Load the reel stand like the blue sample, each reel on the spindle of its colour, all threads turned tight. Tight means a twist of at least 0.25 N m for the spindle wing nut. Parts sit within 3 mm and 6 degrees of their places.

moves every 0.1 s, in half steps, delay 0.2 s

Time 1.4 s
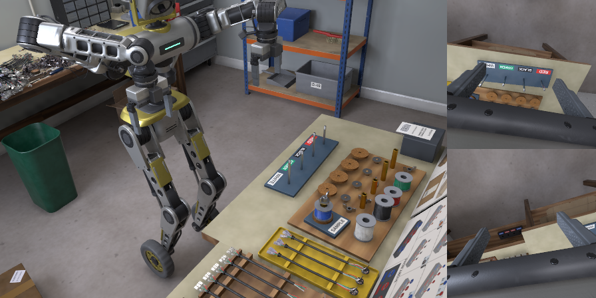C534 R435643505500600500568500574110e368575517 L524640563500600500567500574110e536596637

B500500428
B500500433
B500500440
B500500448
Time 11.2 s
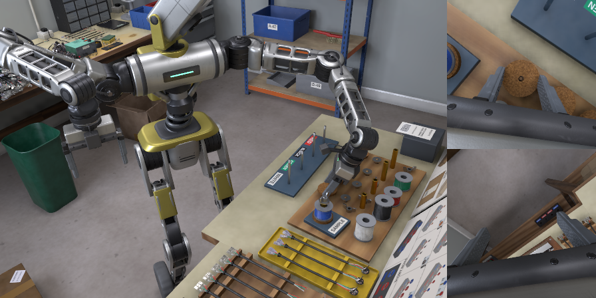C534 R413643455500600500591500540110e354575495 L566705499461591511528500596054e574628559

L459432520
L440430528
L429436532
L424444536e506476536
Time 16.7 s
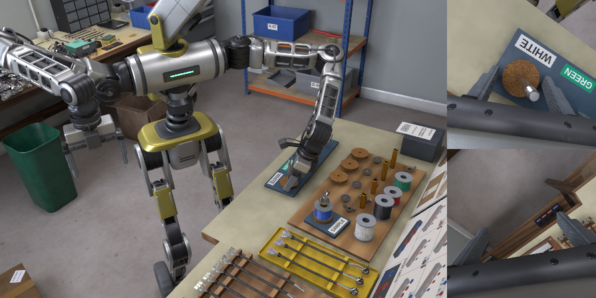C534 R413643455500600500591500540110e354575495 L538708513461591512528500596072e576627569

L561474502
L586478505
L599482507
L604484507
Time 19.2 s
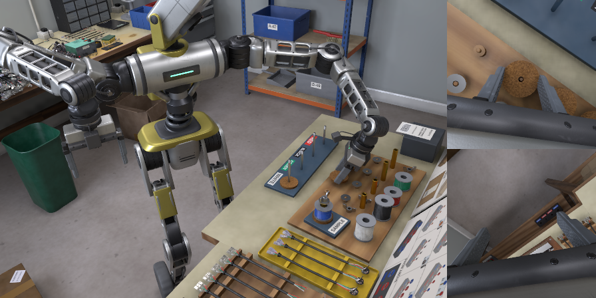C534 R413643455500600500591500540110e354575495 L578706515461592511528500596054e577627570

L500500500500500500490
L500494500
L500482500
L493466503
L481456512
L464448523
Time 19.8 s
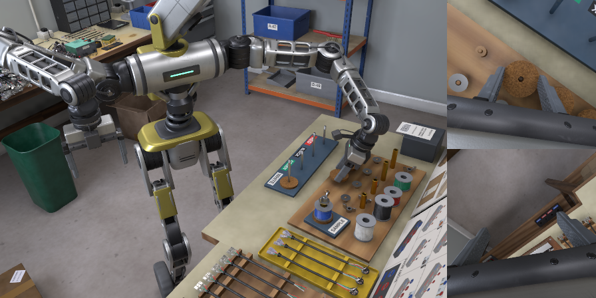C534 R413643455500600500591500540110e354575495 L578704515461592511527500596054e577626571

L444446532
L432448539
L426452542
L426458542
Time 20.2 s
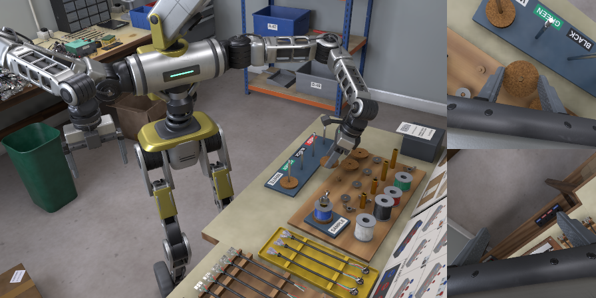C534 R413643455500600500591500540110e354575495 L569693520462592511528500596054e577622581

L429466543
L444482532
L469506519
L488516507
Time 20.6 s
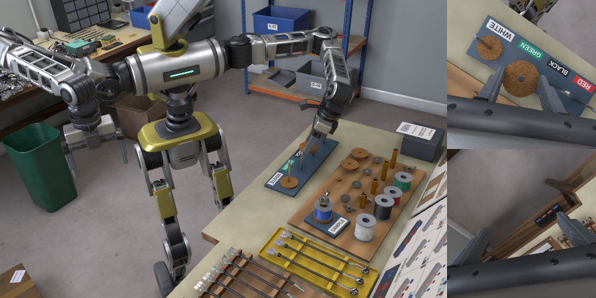C534 R413643455500600500591500540110e354575495 L553684529462592511528500596054e575620593

L496510501
hold
hold
L500502500
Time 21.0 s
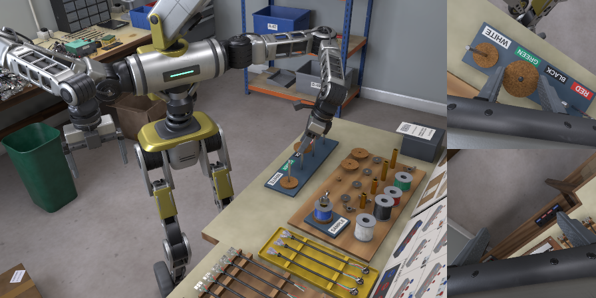C534 R413643455500600500591500540110e354575495 L550686531461592511528500596054e575621595

L500506500
L501510502
L501510502
L500512500
L500512500
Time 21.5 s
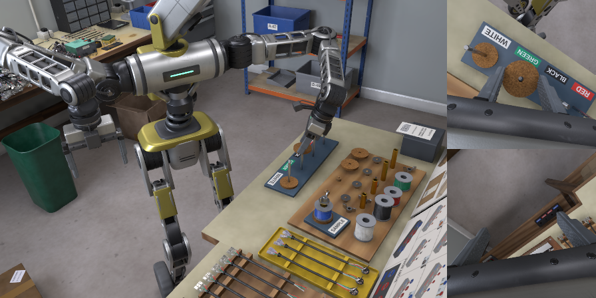C534 R413643455500600500591500540110e354575495 L550687531461591511528500596054e575621595

L500512500
L500512500
L500512500
L502510499
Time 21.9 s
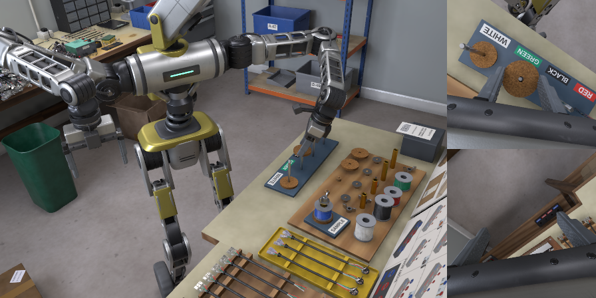C534 R413643455500600500591500540110e354575495 L550690531461591511528500596054e575621595

L504508499
L503506501
L503506503
L500506504
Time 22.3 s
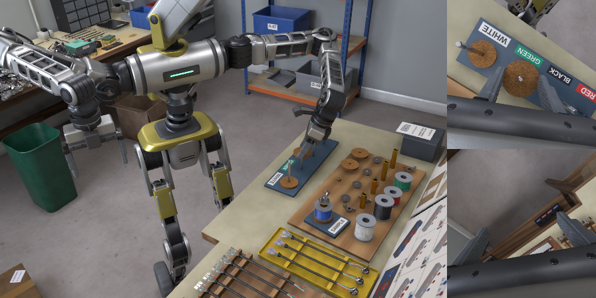C534 R413643455500600500591500540110e354575495 L550692531461591511528500596054e575621594

L497506503501500497500
L496506501
L496506500
L497506499
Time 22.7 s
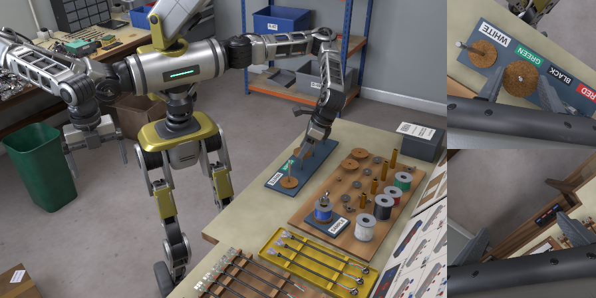C534 R413643455500600500591500540110e354575495 L550692531462592511528500596054e575621594

L501504497
L504500499
L504500500
L503502501
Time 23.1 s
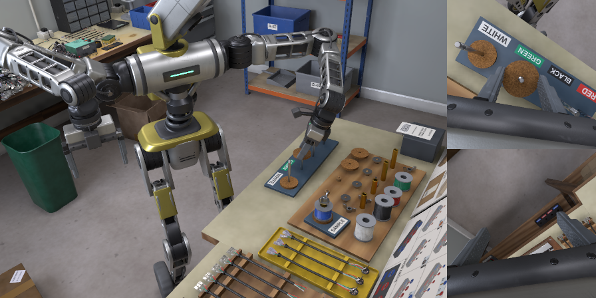C534 R413643455500600500591500540110e354575495 L550693531462592511528499596054e575622594

L501504502
hold
hold
hold
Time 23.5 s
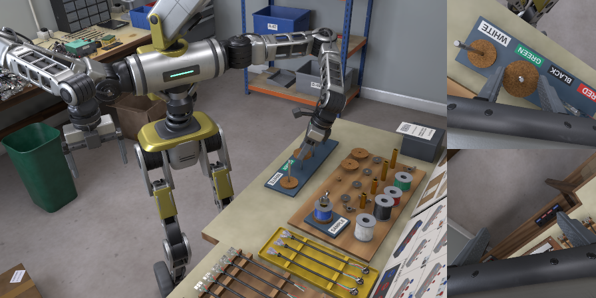C534 R413643455500600500591500540110e354575495 L550693531462592511528500596054e575622594

L501514502
L501528502
L500540500
L500546500
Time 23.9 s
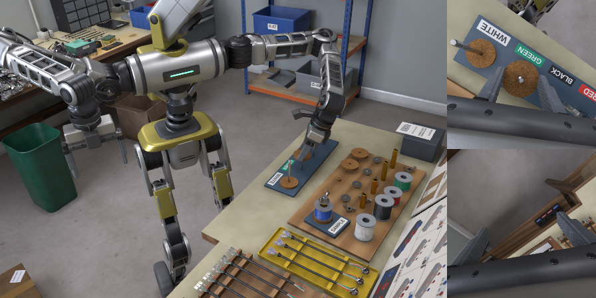C534 R413643455500600500591500540110e354575495 L550695531462592511528500596054e575622594

L500546500e504504483
L500542500e504502481
L500532500
L500522500
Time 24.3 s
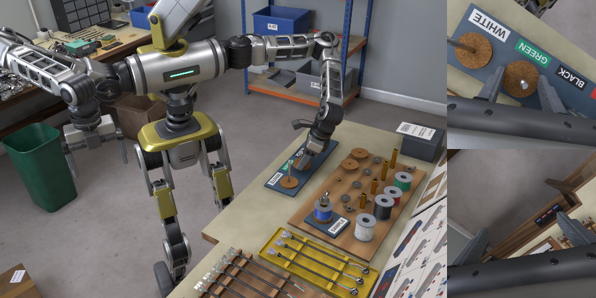C534 R413643455500600500591500540110e354575495 L550704531462592511528500596054e576623590

hold
hold
L500502500500500500518
hold
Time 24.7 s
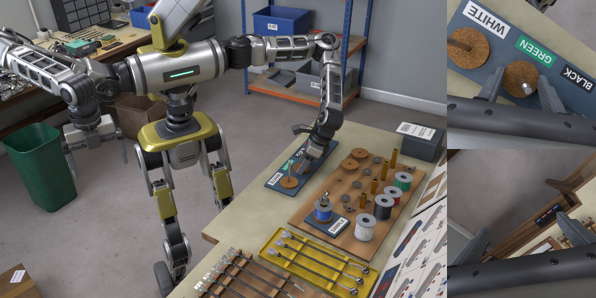C534 R413643455500600500591500540110e354575495 L550708531462592511528500596054e576624588

hold
hold
L503496501
L513486501
L530476499
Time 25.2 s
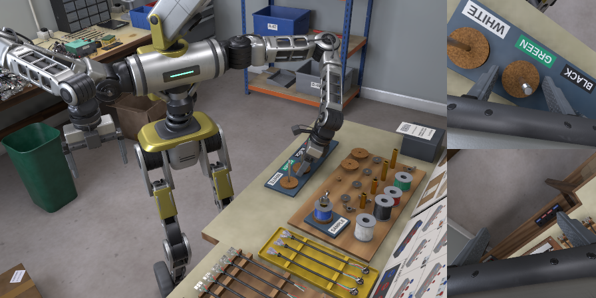C534 R413643455500600500591500540110e354575495 L550708531462592511528500596072e576624588

L559474498
L585476499
L601480500
L604486498
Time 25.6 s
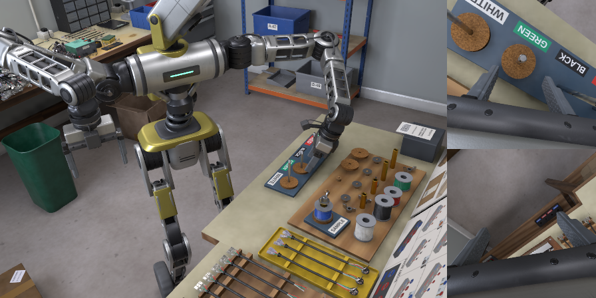C534 R413643455500600500591500540110e354575495 L560704531462592511528500596072e576623590

L600490498
L592492501500500500500
L573498500
L549506498
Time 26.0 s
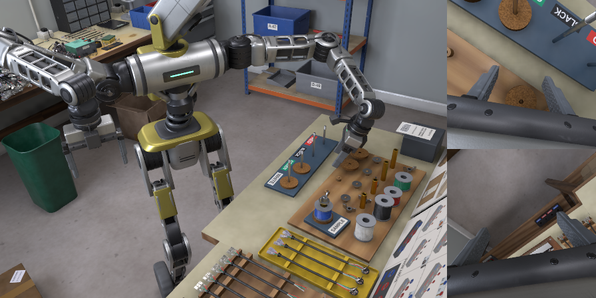C534 R413643455500600500591500540110e354575495 L582700531461592511528500596072e577623587

L523506500
hold
hold
hold
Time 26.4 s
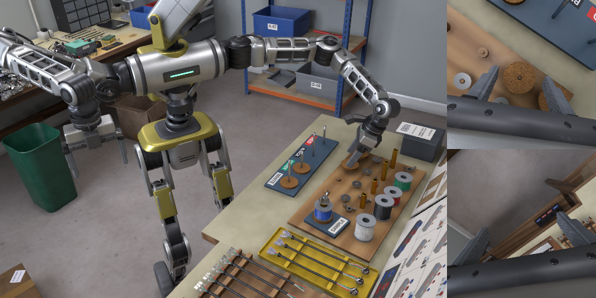C534 R413643455500600500591500540110e354575495 L591701531461591511528500596072e577624582

L502514499
L502526499
L500526500
L499520498e501500487
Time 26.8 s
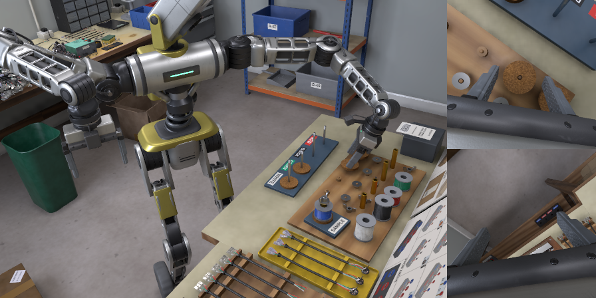C534 R413643455500600500591500540110e354575495 L591703531462592511528500596072e577625581

L499512498
hold
hold
hold
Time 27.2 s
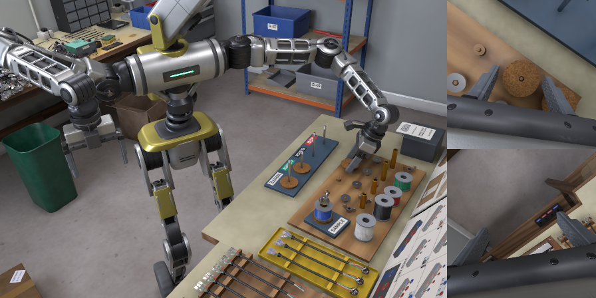C534 R413643455500600500591500540110e354575495 L591706531462592511528500596072e577625579

L500500500500500500460
L500500500500500500460
L501500502500500500460
L500500500500500500490
L500500500500500500490
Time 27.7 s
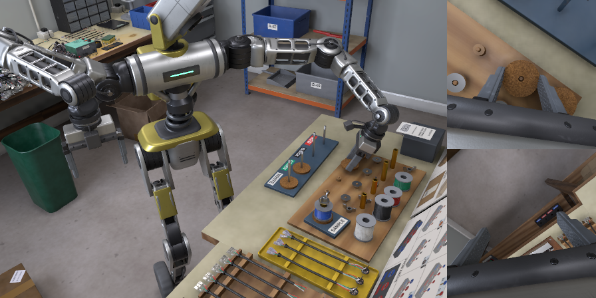C534 R413643455500600500591500540110e354575495 L591707531462592511528500596054e577625579

L500500500500500500490
L500494500
L500480500
L493464505
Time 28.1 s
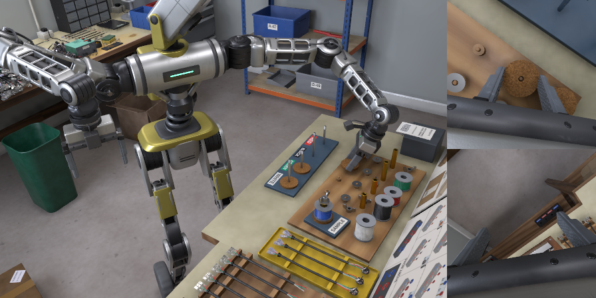C534 R413643455500600500591500540110e354575495 L591707531462592511528500596054e577625579

L480452514
L463442525
L445436536
L434436545
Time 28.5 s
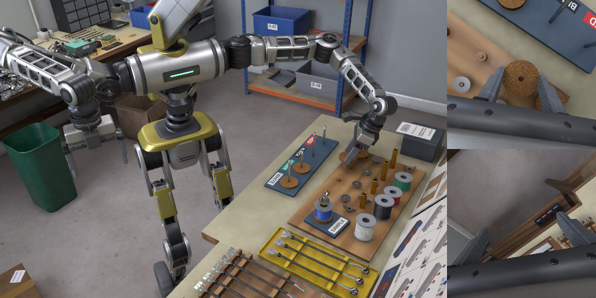C534 R413643455500600500591500540110e354575495 L588698533462592511528500596054e577623584

L429440549
L429446549
L430454546
L442472539
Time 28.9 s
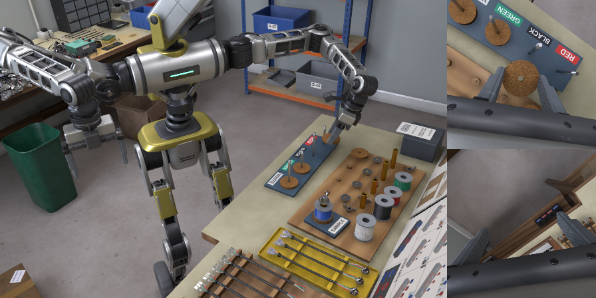C534 R413643455500600500591500540110e354575495 L574685542462592511528500596054e573620602

L464498524
L485512510
L494510502
hold
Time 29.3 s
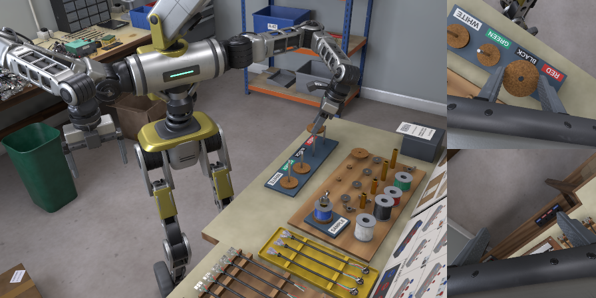C534 R413643455500600500591500540110e354575495 L564681549462592511528500596054e568621613

hold
hold
L502504499
L502508499
L503510501
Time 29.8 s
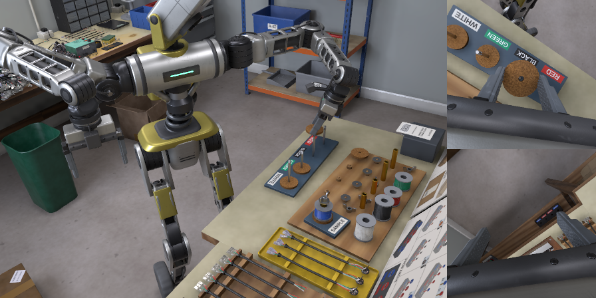C534 R413643455500600500591500540110e354575495 L563681549461592511528500596054e568621613

L503512501
L500512500
L499512498
L500514500
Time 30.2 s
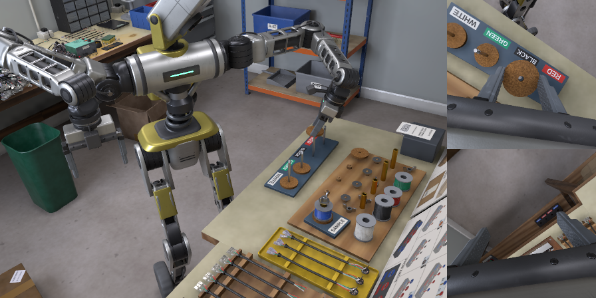C534 R413643455500600500591500540110e354575495 L564683550461592511528500596054e568621612

L500512500
L502510499
L504510499
L504508500
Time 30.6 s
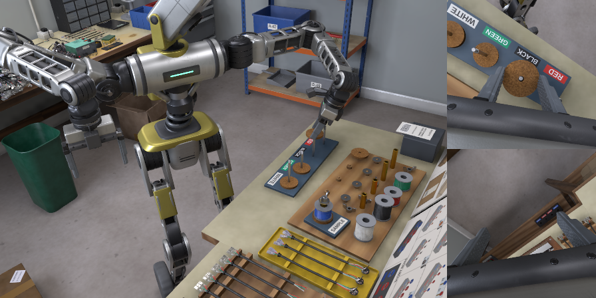C534 R413643455500600500591500540110e354575495 L564686549461592511528500596054e569621612

L503506503
L501506504
L500506504501500497500
L497506503
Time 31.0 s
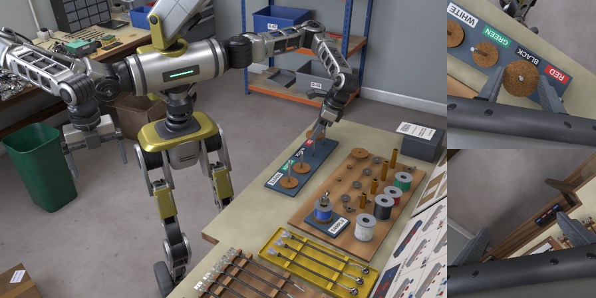C534 R413643455500600500591500540110e354575495 L564687549461591511528500596054e569620612

L496506501
L497506499
L499506498
L501506497
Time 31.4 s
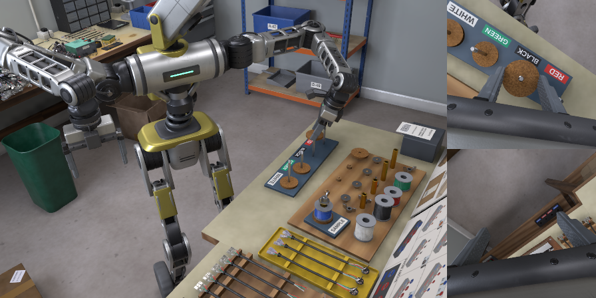C534 R413643455500600500591500540110e354575495 L564687549462592511527500596054e569620612

L504506499
L504506500
L503510501
L501510502
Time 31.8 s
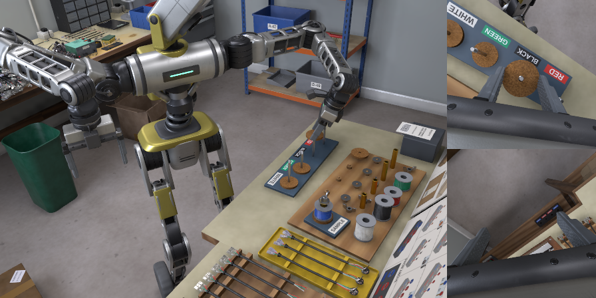C534 R413643455500600500591500540110e354575495 L564687549461592512528499596054e569620611

L502502499500500500500
L504502500
hold
hold
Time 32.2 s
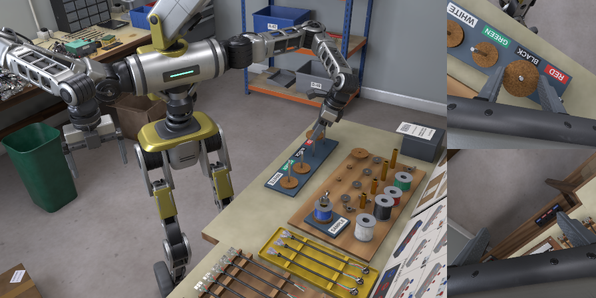C534 R413643455500600500591500540110e354575495 L564687549461591512528500596054e569620611

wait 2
L506504500
L508506499
L511508500
L510508503
L508510503
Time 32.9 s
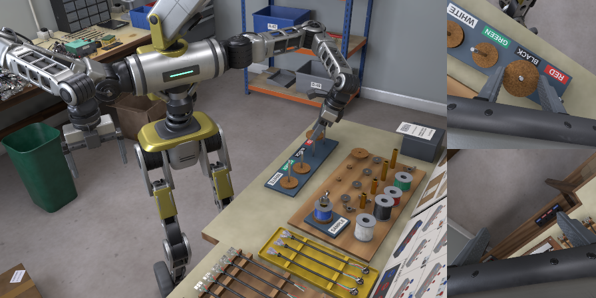C534 R413643455500600500591500540110e354575495 L564687549460591512528500596054e569620611

L504510505
L501510504
L501510502
L501510497501500497500
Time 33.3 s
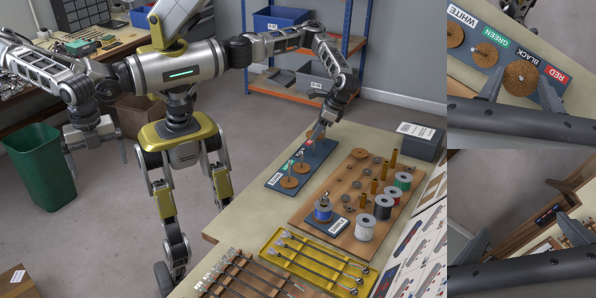C534 R413643455500600500591500540110e354575495 L564687549460591511528500596054e569620611

L502500499500500500500
hold
hold
hold
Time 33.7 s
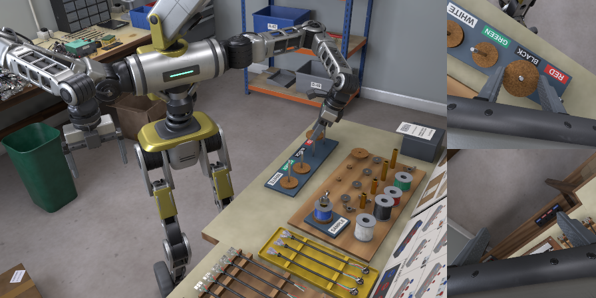C534 R413643455500600500591500541110e354575495 L564687549461591512528499596054e569620611

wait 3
L504502499
L506504498
L506506500
L504506505
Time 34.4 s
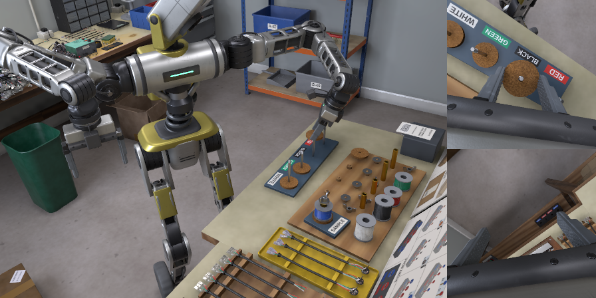C534 R413643455500600500591500540110e354575495 L564687549461591511528500596054e569620611

L502506506
L498506505
L496506501
L496506500
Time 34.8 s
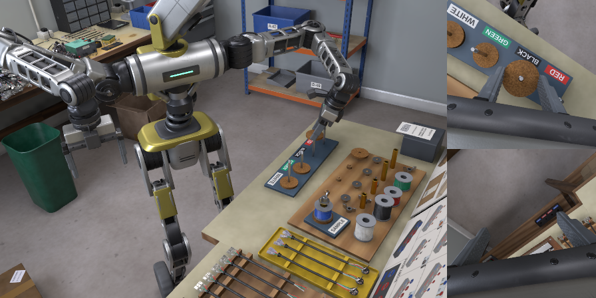C534 R413643455500600500591500540110e354575495 L564687549460591511528501596054e569620612

L499506496
L500506496
L503506497
L506506498
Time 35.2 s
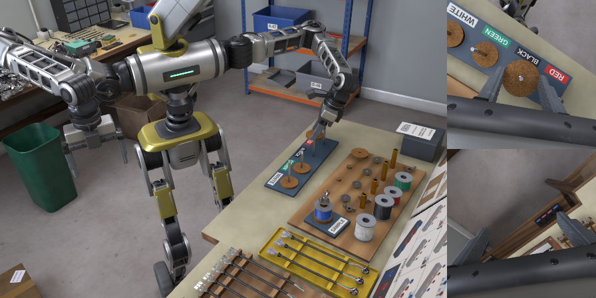C534 R413643455500600500591500541110e354575495 L564687549461591511528500596054e569620611

L504508500
L503510501
L502502499500500500500
hold
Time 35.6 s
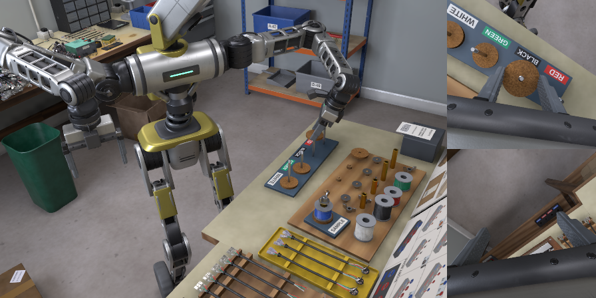C534 R413643455500600500591500540110e354575495 L564687549460591512528500596054e569620611

hold
hold
hold
hold
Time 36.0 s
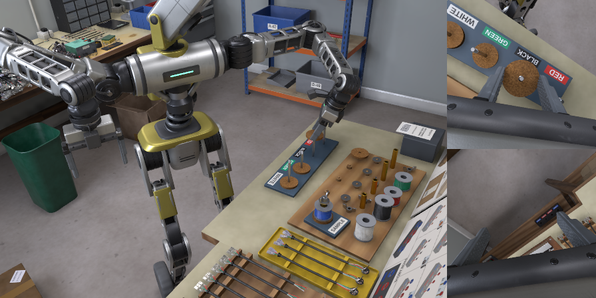C534 R413643455500600500591500540110e354575495 L564687549460591512528500596054e569620611

hold
L506504498
L507506497
L507506502
L506506504
L502506506
L498506505
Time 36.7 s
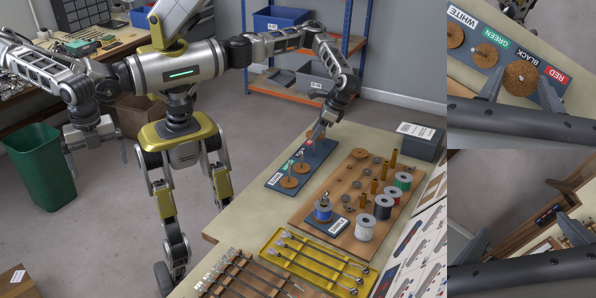C534 R413643455500600500591500540110e354575495 L564687549459590512528500596054e569620611

L496506501
L497506497
L498506494
L502504493
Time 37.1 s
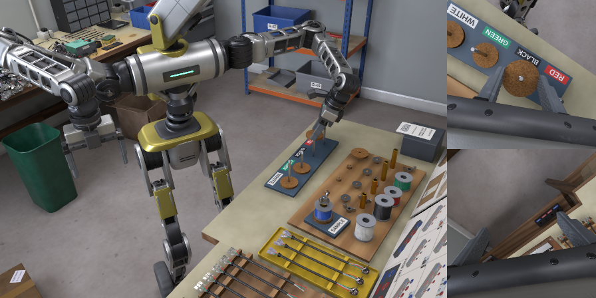C534 R413643455500600500591500540110e354575495 L564687549460591511528500596054e569620611

L507500495
L508500499
L506502500
L502504499
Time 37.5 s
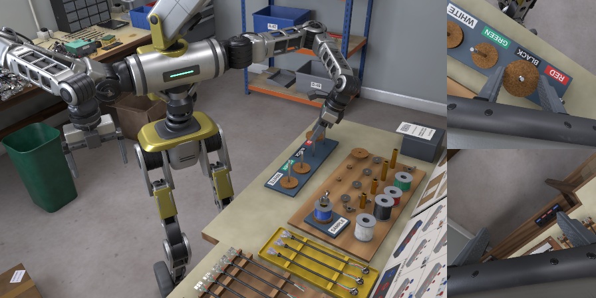C534 R413643455500600500591500540110e354575495 L564688549459590512528499596054e570620610

hold
L502502499
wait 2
L502518499
L502538499
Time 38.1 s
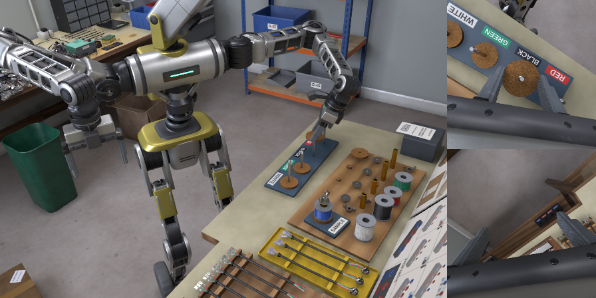C534 R413643455500600500591500540110e354575495 L563688549460591512528500596054e569620611

L502552499
L502558499
L502560499
L502556499
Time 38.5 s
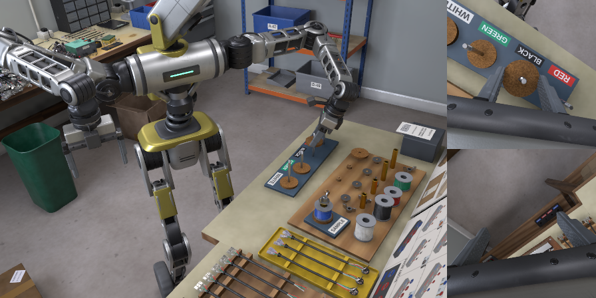C534 R413643455500600500591500540110e354575495 L563693549460591512528500596054e570621609

L502544499
L502530499
L502516499
hold
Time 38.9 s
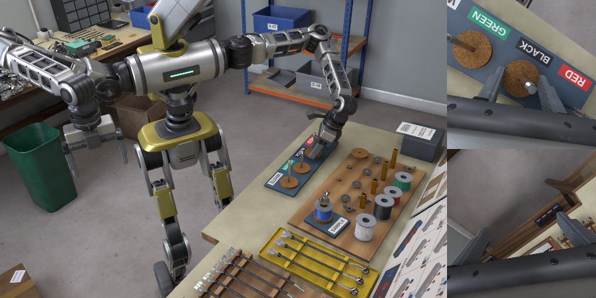C534 R413643455500600500591500540110e354575495 L564707549459591512528500596054e572622604

hold
L500500500
hold
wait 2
L500500500500500500518
